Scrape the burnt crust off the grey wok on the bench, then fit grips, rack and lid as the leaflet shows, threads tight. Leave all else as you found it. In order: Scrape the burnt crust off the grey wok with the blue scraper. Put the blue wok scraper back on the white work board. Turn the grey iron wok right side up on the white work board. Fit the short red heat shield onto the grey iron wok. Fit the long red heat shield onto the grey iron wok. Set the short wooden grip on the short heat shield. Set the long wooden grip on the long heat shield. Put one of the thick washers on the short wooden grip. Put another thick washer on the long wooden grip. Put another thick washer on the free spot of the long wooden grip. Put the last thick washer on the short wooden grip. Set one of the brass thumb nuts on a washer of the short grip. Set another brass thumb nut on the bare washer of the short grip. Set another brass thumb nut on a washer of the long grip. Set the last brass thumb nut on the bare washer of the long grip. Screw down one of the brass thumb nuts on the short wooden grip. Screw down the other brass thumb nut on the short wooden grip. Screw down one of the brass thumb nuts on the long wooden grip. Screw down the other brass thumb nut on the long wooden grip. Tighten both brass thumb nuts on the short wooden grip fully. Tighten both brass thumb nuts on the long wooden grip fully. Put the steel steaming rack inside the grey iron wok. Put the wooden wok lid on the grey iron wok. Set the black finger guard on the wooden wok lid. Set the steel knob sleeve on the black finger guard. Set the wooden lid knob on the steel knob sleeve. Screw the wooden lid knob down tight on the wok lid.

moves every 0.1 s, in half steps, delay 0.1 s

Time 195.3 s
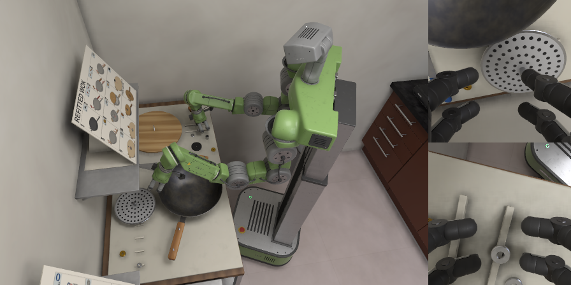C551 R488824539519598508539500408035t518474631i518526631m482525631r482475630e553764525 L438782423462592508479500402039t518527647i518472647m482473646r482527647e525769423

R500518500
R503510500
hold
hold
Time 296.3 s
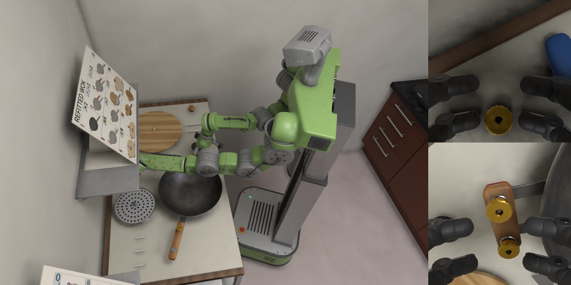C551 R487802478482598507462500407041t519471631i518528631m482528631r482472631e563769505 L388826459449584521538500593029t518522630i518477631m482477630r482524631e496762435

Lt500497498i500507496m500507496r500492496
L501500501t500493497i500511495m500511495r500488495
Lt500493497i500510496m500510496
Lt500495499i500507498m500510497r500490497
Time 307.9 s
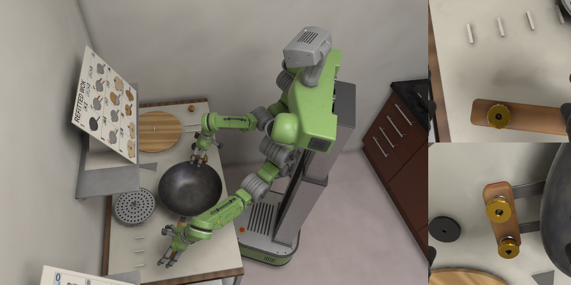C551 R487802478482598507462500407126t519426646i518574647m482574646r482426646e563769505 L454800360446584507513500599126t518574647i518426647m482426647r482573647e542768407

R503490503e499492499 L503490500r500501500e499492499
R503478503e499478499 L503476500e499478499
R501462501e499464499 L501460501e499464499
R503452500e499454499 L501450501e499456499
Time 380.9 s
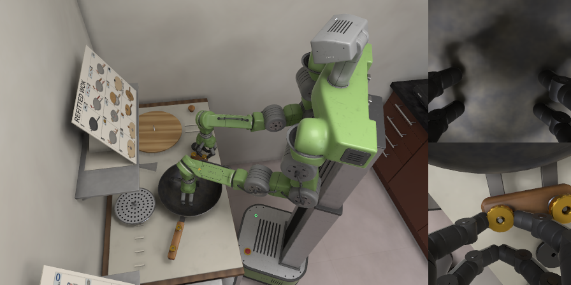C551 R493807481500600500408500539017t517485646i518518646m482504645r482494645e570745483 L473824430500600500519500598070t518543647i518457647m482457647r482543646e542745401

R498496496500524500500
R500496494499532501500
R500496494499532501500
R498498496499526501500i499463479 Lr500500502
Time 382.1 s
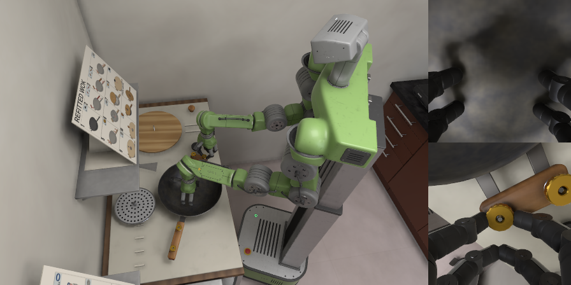C551 R494807480500600500422500562018t517484646i518519646m482504646r482494645e570745483 L473824430500600500519500598070t518543647i518458647m482457647r482542647e542745401

R494498495500496503500t500499499i500501499m500501499r500499499
R494500500501480501500t501499499i500502500m500501500r500499500 Li500500499r500501501
R494500503500458500500t501496499i500505500m500507500r500493500 Li500499500r500501501
R490500505500436500500t501493500i500505501m500514501r500488501
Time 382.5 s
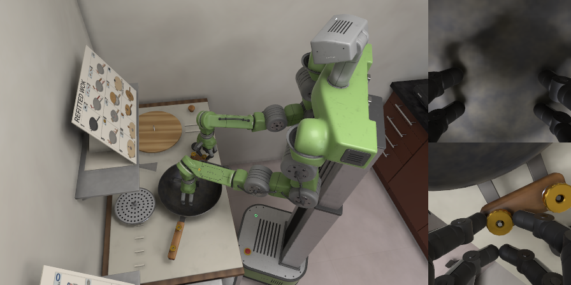C551 R493806479499600500416499555024t517481646i518521646m482507646r482491646e570745483 L473824430500600500519500598069t518543647i518458646m482457646r482543646e542745401

R487500505500422500500i500503500m500514500r500488500
R486502503500426500500t501499501i500499500r500492501
R490500502500440500500t501502501i500496500m500496501r500503501 Lm500503502
R494500500500466500500t500504500i500495500m500496500r500504500 Li500498501
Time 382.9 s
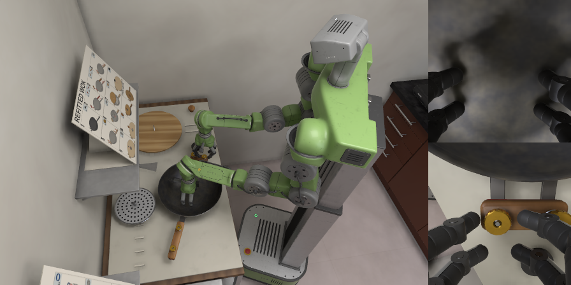C551 R491806480499600499400499508032t518475647i518524647m482520646r482479646e568746483 L473824430500600500519500598069t518543647i518458646m482457646r482543646e542745401

Rt500506500i500495500m500495500r500505500
Rt500506500i500495500m500494500r500506500e503508500
Rt500505500i500495500m500495500 Lm500502501
Rt500499500i500495500m500495500r500505500 Lr500501502
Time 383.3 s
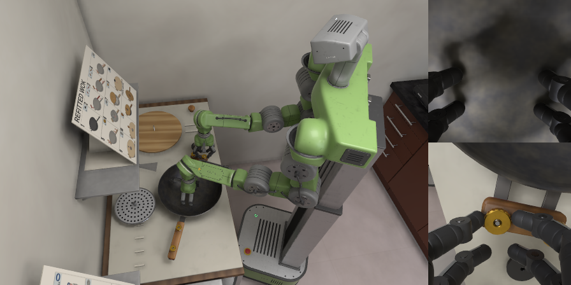C551 R491806480499600499400499498021t519481647i518518647m482513647r482486647e567747483 L473824430500600500519500598070t518543647i518457647m482457647r482543646e542745401

Ri500499500m500495500r500506500
R500502500500502500500m500495500r500506500
R500502500m500495500r500506500
Rt500506498i500492497m500494497r500506497
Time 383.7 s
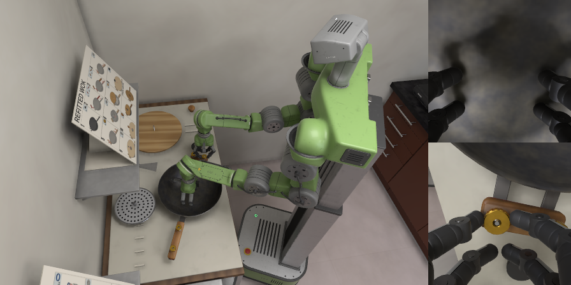C551 R491806480499600499400499499022t519479647i518517647m482508647r482492647e568747483 L473824430500600500519500598070t518543647i518457647m482457647r482543647e542745401

Rt500513495i500482493m500486492r500514492
R500500500500502500500t500514495i500480492m500484491r500516491
Li500498500
Ri500480492m500484492r500516492
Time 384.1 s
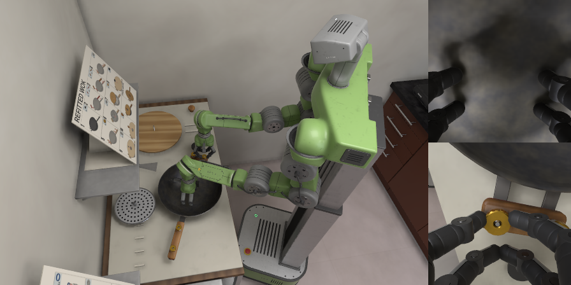C551 R491806480499600499400499500016t519482646i518515646m482505645r482495645e568747483 L473824430500600500519500598070t518543647i518457647m482457647r482543647e542745401

Rt500515494i500476489m500481489r500519489
Rt500518493i500473487m500477487r500523487
Rt500521491i500470484m500474484r500526484
Rt500523489i500467481m500471481r500529481
Rt500525487i500464478m500468478r500532478
R499500501501502499500t500525487i500463477r500533477
R502500504501508499500 Lr500501501
R503502508501514499500i500463478 Lm500501501
R506502508501524499500
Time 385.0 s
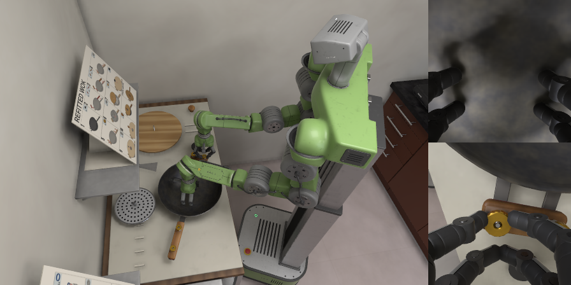C551 R491806480500600499400500503015t519483646i518515646m482505645r482495645e568747483 L473824430500600500519500598070t518543647i518457646m482457647r482543647e542745401

R507502507501534499500
R507502507501538499500
R507502507501538499500
R509502505501540499500 Li500498501m500500501r500500501
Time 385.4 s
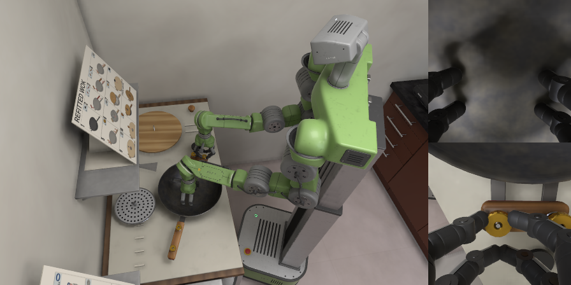C551 R492806480500600500402500522015t519484646i518515646m482505645r482495645e568746483 L473824430500600500519500598070t518543647i518457646m482458646r482544647e542745401

R509502505501538499500e507502501 Le506508497
R499500501500490500500e499502501
Lm500499501r500499501
hold
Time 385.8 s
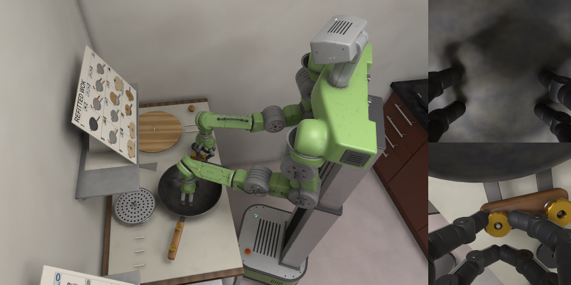C551 R492806479500600500405500532014t519484645i518514646m482505645r482495645e569746483 L473824430499600500519500598070t518543647i518457647m482458647r482544646e542745401

hold
hold
R500500500500500500500
hold
Li500499500m500499501
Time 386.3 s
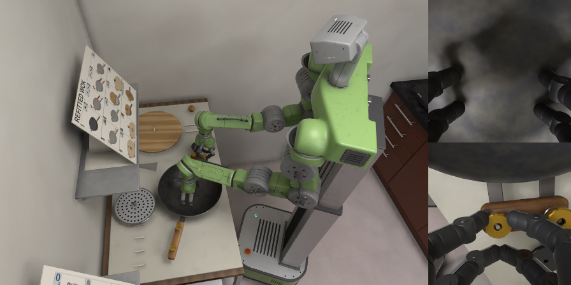C551 R492806479499600500405500530013t519484645i518513646m482505645r482495645e569746483 L473824430499600500519500598071t518543647i518456647m482457647r482543646e542745401

hold
R500500500
hold
Rm500469478r500532477
Rm500470478r500531477
Rt499520491i500469483m500474482r500526482 Li500500501r500500502
Rt500509497i500486494m500490494r500510494
Rt500499500i500500501m500503500r500496500 Li500501500
Ri500501500m500505501r500495501
Rt500499500i500501500m500505501r500495501
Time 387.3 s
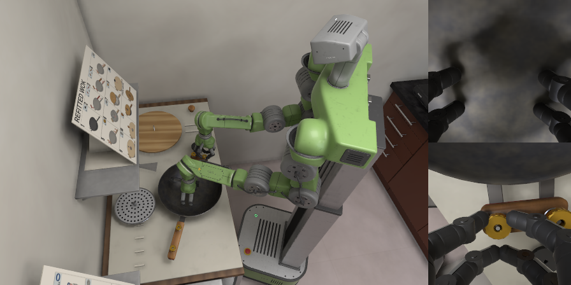C551 R492806479499600500405500530015t519483646i518514647m482506645r482493645e569746483 L473824430500600500519500598071t518543647i518456647m482457647r482543647e542745401

Rt500498499i500501499
Rt500496500i500504499m500505500r500495500
Rt500490501i500510500m500515501r500486501
Rt500492501i500510500m500515501r500486501
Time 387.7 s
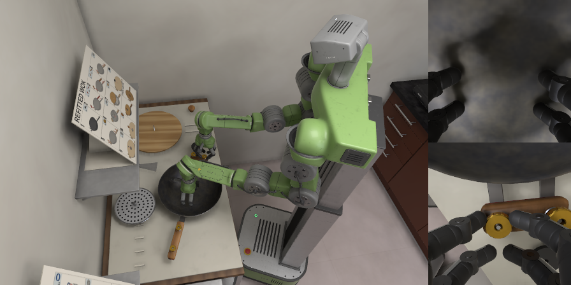C551 R492806479500600500405500530023t519479645i518518646m482512645r482487645e569746483 L473824430500600500519500598071t518543647i518456647m482457647r482543647e542745401

Rt500496501i500506501 Lr500501501
Rt500501500i500501500 Li500502500
R499496501
R499488504
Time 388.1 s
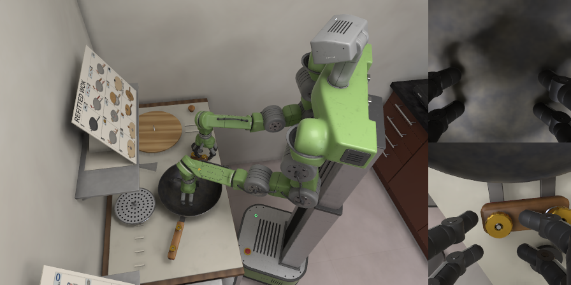C551 R492806479500600500405500530036t519474646i518526647m482526646r482475647e569746483 L473824430500600500519500598071t518543647i518456647m482457647r482543647e542745401

R499476504
R500468503m500499500r500501500
R500470500
R499478499
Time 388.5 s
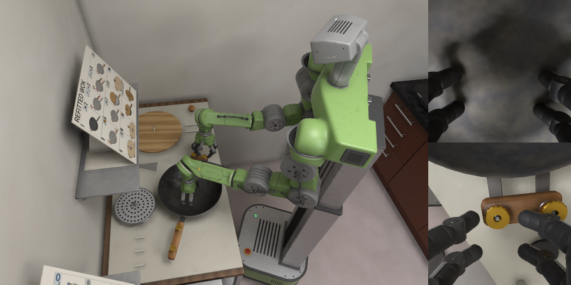C551 R492802480499600500405499530035t519474646i518525646m482526646r482474647e569744483 L473824430500600500519500598071t518543647i518457647m482457647r482543647e542745401

R499488499
Li500502500
hold
Lr500501501
